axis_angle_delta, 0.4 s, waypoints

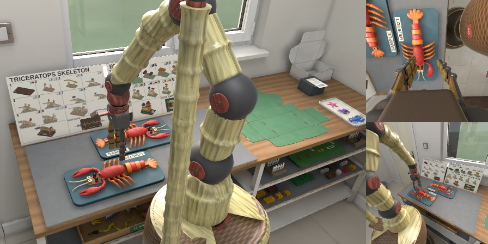R 426 33 185, 1 0 -100, -97 26 -1, 62. Base. Camera -407 604 1000, 56 -61 -56, -69 -72 9

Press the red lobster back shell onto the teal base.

position: -2.3 -0.2 0.6; rotation: -0.06 1.00 0.00 0.6
base: 0.0 0.0 0.0
